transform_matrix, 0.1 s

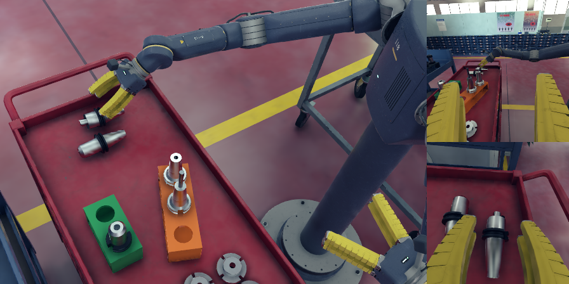R 913 -75 1000, 73 34 -60, 42 -91 0, 71. L 347 428 1255, 56 -83 -7, -82 -56 8, 110. Camera 718 805 2022, -11 -58 -80, -99 5 10
right matrix: 0.541 0.420 0.729 0.913 0.252 -0.908 0.336 -0.075 0.802 0.002 -0.597 1.000; gripper: 0.071
left matrix: 0.106 -0.822 0.560 0.347 -0.012 -0.564 -0.825 0.428 0.994 0.080 -0.069 1.255; gripper: 0.110

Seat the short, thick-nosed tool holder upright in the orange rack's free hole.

right matrix: 0.541 0.420 0.729 0.922 0.252 -0.908 0.336 -0.070 0.802 0.002 -0.597 0.990; gripper: 0.070
